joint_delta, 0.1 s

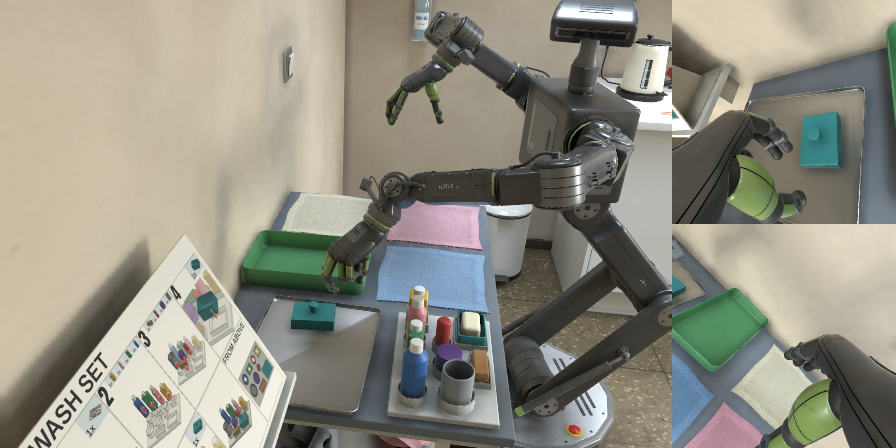R joints 121 15 -83 101 -94 96 -94, 426 27 342, 0 0 -100, 100 0 0, 96, tips 15 -12 123, 21 106 124, 4 106 125, -13 107 122, -28 104 102. L joints 105 53 -116 82 68 -56 64, 611 377 111, -1 -1 -100, -92 -40 1, 44, tips 15 -18 125, 24 -77 125, 7 -76 126, -10 -40 66, -21 -39 59. Torso joints 368. Base. Camera 690 1441 818, -5 -88 -47, -100 5 1

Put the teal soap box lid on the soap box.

R500500500500501500500500 L468418494388520508524499t500501500i500500500r500500500l501500500 B500500500
